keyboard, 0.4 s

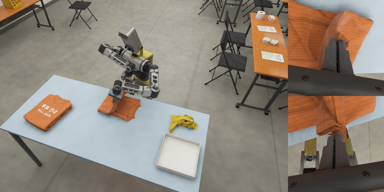R -155 1231 1332, -23 97 8, -92 -24 31, 2. L -240 1230 1114, -23 97 7, -92 -24 32, 2. Base. Camera 1430, 1 72 69, 100 -1 0

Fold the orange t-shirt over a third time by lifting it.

R> a4 w2 e1 x2 L> a7 w3 e1 x2 B 0 0 1.6
